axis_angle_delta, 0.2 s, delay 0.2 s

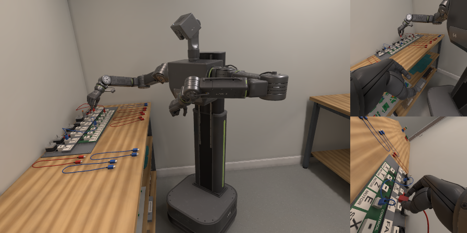R 423 -532 139, 31 -18 -93, 85 50 19, 3, tips 14 28 104, 13 50 105, 5 38 55, -8 36 48, -18 34 44. L 333 119 196, -46 -14 -88, -30 95 0, 13, tips 13 -21 104, 13 -58 105, 6 -37 62, -8 -34 55, -18 -33 50. Base. Camera 1016 699 526, -69 -63 -36, -65 76 -6

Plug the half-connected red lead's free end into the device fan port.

right position: 2.5 -7.3 -1.8; rotation: -0.86 -0.32 0.39 21.1; gripper: 0.0; thumb: 0.1 0.9 -0.3; index: 0.2 -1.1 -0.3; middle: 0.0 0.0 -0.1; ring: 0.0 0.1 -0.1; little: 0.0 0.1 0.0
left position: 0.0 0.0 0.0; gripper: 1.4; thumb: 0.0 -0.1 0.0; index: 0.0 0.0 0.0; middle: -0.1 0.0 0.0; little: 0.1 0.0 -0.1
base: 0.0 0.0 0.0
